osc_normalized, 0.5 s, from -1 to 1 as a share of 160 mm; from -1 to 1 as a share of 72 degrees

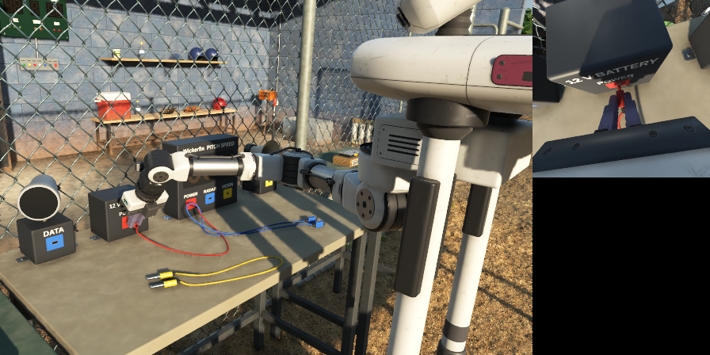R 882 174 54, 57 0 -82, 0 -100 0, 12. Base. Camera -82 725 500, 64 -72 -28, -74 -67 4

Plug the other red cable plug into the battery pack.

[0.105, -0.002, 0.004, 0.000, 0.000, 0.000, 1.00, -0.002, 0.000, 0.000]
